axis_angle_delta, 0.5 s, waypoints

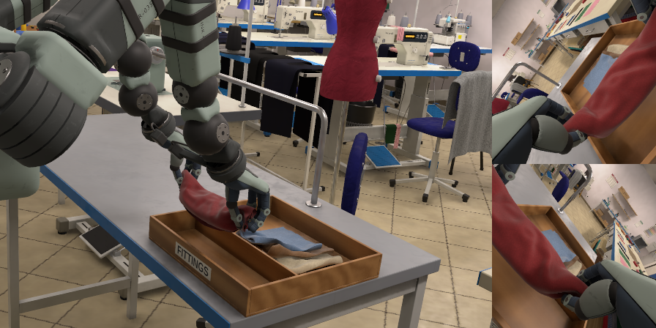R 476 -101 933, 2 0 -100, 100 4 2, 0, tips 13 35 103, 18 48 105, 3 48 105, -11 44 102. L 478 97 936, 2 -1 -100, -100 4 -2, 0, tips 13 -35 104, 17 -47 106, 3 -47 105, -11 -42 102. Base. Camera -150 -895 1354, 59 75 -30, 80 -59 9

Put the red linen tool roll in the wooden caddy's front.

right position: 0.0 0.0 0.0; gripper: 0.0; thumb: 0.1 0.9 -0.3; index: -0.1 -0.6 -0.3; middle: 0.0 -0.2 -0.1; ring: 0.0 0.0 0.0
left position: 0.0 0.0 0.0; thumb: 0.1 -1.1 -0.4; index: 0.0 0.8 -0.2; middle: 0.0 0.3 -0.1; ring: 0.0 -0.1 0.0
base: 0.0 -0.9 0.0
